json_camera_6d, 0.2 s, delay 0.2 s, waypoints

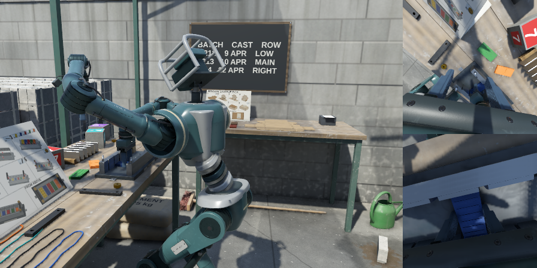R -349 137 1455, -2 98 21, -17 21 -96, 48. L -477 -72 1236, -1 98 21, -42 -20 88, 64. Base. Camera 475, 2 -98 -21
{"right": {"position": [-0.349, 0.137, 1.455], "rotation": [0.986, 0.054, -0.161, -0.168, 0.206, -0.964], "gripper": 0.048}, "left": {"position": [-0.477, -0.072, 1.236], "rotation": [-0.906, 0.081, -0.416, -0.424, -0.197, 0.884], "gripper": 0.064}, "base": [0.000, 0.000, 0.000]}

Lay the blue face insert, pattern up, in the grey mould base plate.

{"right": {"position": [-0.349, 0.138, 1.455], "rotation": [0.985, 0.056, -0.160, -0.169, 0.208, -0.963], "gripper": 0.038}, "left": {"position": [-0.477, -0.072, 1.236], "rotation": [-0.900, 0.084, -0.428, -0.436, -0.193, 0.879], "gripper": 0.064}, "base": [0.000, 0.000, 0.000]}
